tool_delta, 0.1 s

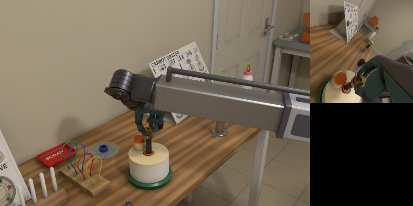R -31 566 959, -1 100 1, 71 0 70, 21, tips 15 29 121, 24 66 122, 6 65 122, -8 29 64, -17 31 56. Base. Camera 1635, -1 44 90, 100 2 0

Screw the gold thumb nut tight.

R501501500500499498487t500504499i499499500m500499499r500500499l501500501 B500500500
